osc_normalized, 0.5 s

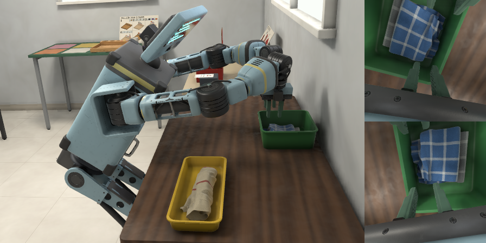R 633 -89 124, -5 15 -99, 99 11 -3, 32. L 629 24 124, -1 -13 -99, -100 -9 2, 22. Base. Camera 474 -1522 645, -13 93 -35, 99 12 -6

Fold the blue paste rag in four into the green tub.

[-0.006, 0.010, -0.070, -0.001, 0.000, -0.029, 0.53, 0.006, -0.013, -0.075, -0.014, 0.015, -0.029, 0.59, 0.000, 0.000, 0.000]
